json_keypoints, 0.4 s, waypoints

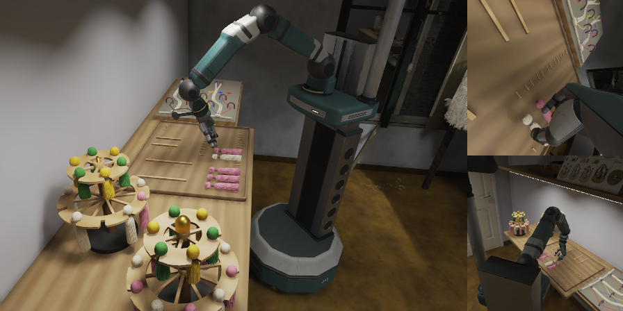R 533 -35 65, -11 58 -81, -64 -66 -39, 20, tips 15 22 124, 15 71 125, 6 43 74. Base. Camera 1049 901 658, -47 -72 -51, -85 52 6
{"arm": {"points": [546.2, -104.7, 162.3, 546.0, -22.0, 73.0, 520.3, -48.8, 57.4], "thumb": [15.1, 22.0, 124.3], "index": [15.4, 71.4, 125.1], "middle": [6.4, 43.1, 73.7]}, "base": [0.0, 0.0, 0.000]}

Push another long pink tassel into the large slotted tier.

{"arm": {"points": [503.2, -121.9, 156.3, 488.5, -38.4, 69.1, 457.2, -62.1, 60.9], "thumb": [15.1, 21.7, 124.3], "index": [14.6, 71.1, 125.1], "middle": [6.4, 43.6, 73.4]}}
